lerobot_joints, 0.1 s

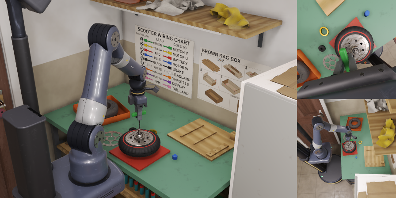R joints -19 31 98 0 51 41, 445 133 180, 1 0 -100, -38 -93 0, 15. Torso joints 552. Base. Camera -595 -1011 1060, 62 64 -45, 72 -70 -1
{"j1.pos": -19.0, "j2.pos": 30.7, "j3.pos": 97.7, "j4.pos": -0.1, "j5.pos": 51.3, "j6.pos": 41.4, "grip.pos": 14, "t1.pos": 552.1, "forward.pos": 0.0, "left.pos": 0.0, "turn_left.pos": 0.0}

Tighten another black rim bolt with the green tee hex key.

{"j1.pos": -19.0, "j2.pos": 30.8, "j3.pos": 97.6, "j4.pos": 0.2, "j5.pos": 51.2, "j6.pos": 69.7, "grip.pos": 0, "t1.pos": 552.1, "forward.pos": 0.2, "left.pos": -0.1, "turn_left.pos": 0.0}
